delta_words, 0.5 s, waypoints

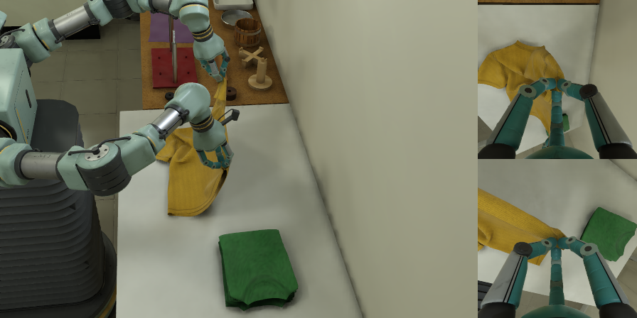R 16 1000 978, 33 94 5, 8 2 -100, 2, tips 0 -9 146, 7 5 146, -8 2 146. L 1 937 1289, 33 94 5, 78 -30 55, 1, tips 0 7 147, 7 -5 148, -8 -6 146. Base. Camera 1995, 5 71 70, 100 -6 0

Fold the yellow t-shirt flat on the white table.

R right 27 down 24 away 4 ccw 1 tipright 3 open 46t500533475i462477459m540479458 L right 27 down 21 away 4 ccw 1 tipright 3 open 51t500465472i458525454m538523460 B500500500
